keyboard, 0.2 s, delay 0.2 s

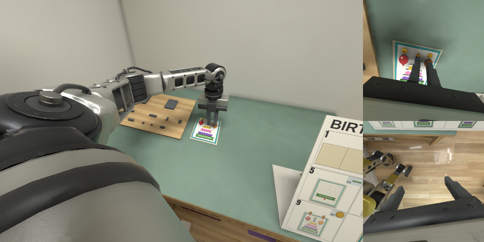R 388 286 -104, 0 100 0, 100 0 -7, 100. L 131 452 467, 8 99 -15, 95 -12 -29, 16. Base. Head 49 44. Camera 1323, 0 69 72, 100 0 0

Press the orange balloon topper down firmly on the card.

L> d9 r2 s6
